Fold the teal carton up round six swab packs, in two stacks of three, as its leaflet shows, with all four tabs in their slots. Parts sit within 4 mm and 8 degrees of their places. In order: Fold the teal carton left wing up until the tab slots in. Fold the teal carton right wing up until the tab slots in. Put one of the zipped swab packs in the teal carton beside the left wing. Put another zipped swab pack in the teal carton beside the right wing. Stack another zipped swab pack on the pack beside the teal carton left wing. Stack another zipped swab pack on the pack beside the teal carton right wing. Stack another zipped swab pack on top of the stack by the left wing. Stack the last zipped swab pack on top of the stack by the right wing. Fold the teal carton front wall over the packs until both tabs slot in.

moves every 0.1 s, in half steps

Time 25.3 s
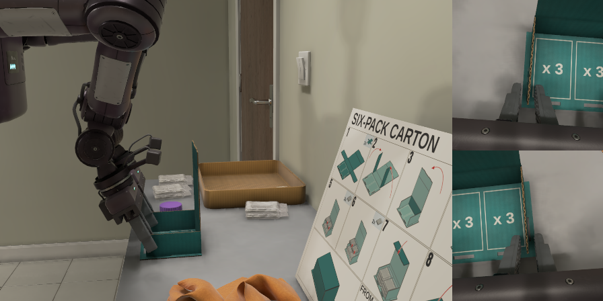C511 R463588465542591505512500401018e466483408 L458588499541591505512500401018e446479552

R473422484497498528503e483434454 L466422509497498528540e481442549
R484424467497498532500 L473426532497498528540e468444572
R506446448500498531500 L490448561498502522540
R537468446504498530500 L512472578498506516538
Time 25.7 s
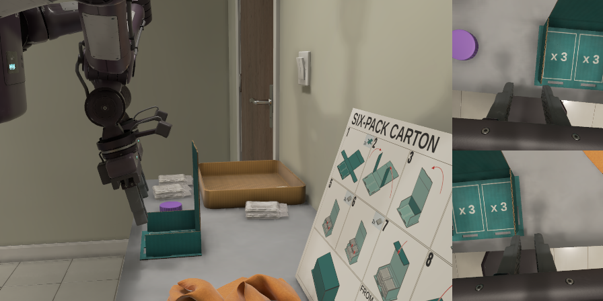C511 R460575459524597504513501401018e459471391 L454575504525597503513500401038e439468567

R572484464507498527500 L535492586499510512500
R593492480508498525500 L560502576500510508500
R597496487506498524500 L586506550500510506500
R595496486506498522500 L599508525500510506500e513500483
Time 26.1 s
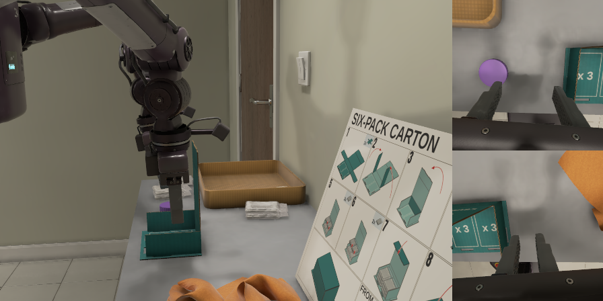C511 R479571452501600509514509401021e454472382 L467573521516599501505500400069e431467579

R593494486509498521500 L601508511500508506500
R580494489507498519500e527500545 L602504505500508506500
R560494492504498516500e527500547 L602504505500508506500
R536496495502500509500e519500536 L600504506499508504500
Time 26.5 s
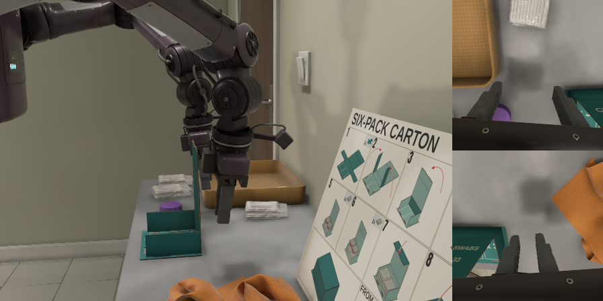C511 R498570449485598515514517402021e459472390 L491575523510599500498500400069e438469570

R513498497 L597506508499508504500
L583504506501508502500
L563502505501506502500
L538500504
